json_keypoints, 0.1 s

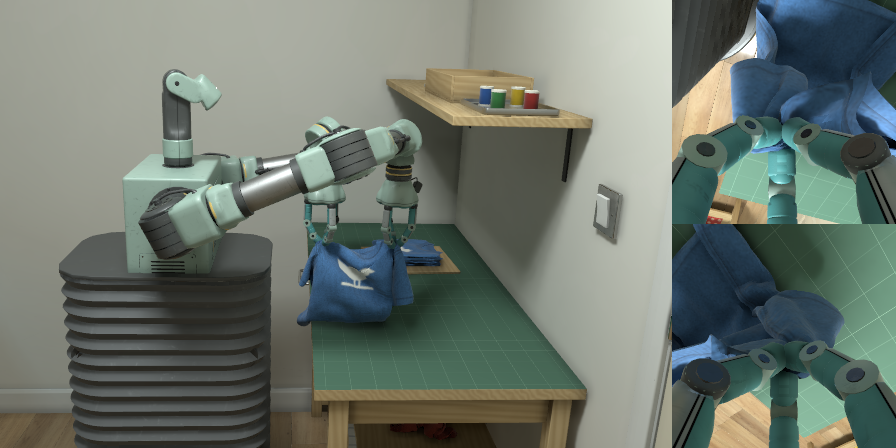R 516 -2 207, 0 0 -100, 35 -94 0, 0, tips 0 -5 147, 5 3 148, -10 6 146. L 351 16 207, 0 0 -100, 63 78 0, 2, tips 0 7 147, 7 -5 148, -9 -7 145. Base. Camera 275 -1467 672, 7 96 -28, 100 -6 3
{"right": {"points": [515.8, -1.8, 327.3, 512.2, 7.7, 207.3, 519.3, -11.0, 207.3], "thumb": [0.0, -5.4, 147.3], "index": [5.5, 3.0, 147.9], "middle": [-9.5, 5.6, 145.9]}, "left": {"points": [351.2, 16.2, 326.7, 358.4, 24.3, 206.6, 344.3, 6.9, 206.7], "thumb": [0.0, 6.9, 147.3], "index": [7.1, -5.2, 147.8], "middle": [-9.5, -7.1, 145.5]}, "base": [0.0, 0.0, 0.000]}

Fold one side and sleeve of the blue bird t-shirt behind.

{"right": {"points": [510.6, 10.3, 338.1, 501.3, 37.3, 218.2, 519.5, -16.4, 218.1], "thumb": [0.0, 21.1, 128.0], "index": [-28.3, -16.4, 117.1], "middle": [22.0, -12.8, 121.0]}, "left": {"points": [348.5, 35.4, 337.5, 365.9, 54.3, 217.4, 331.1, 15.2, 217.6], "thumb": [0.0, -20.4, 129.0], "index": [-25.4, 15.2, 118.4], "middle": [19.8, 10.8, 122.0]}}
